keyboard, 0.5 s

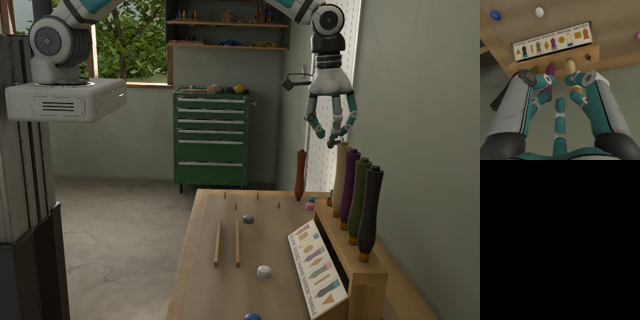R 224 200 980, 11 99 -4, 91 -9 39, 34, tips 0 -26 146, 25 -8 146, 15 21 146, -13 19 145, -24 -8 146. Base. Camera 1418, 1 27 96, 100 -3 0

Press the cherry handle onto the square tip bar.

> s3 z6 index 1 0 0 B 0 12 0.0
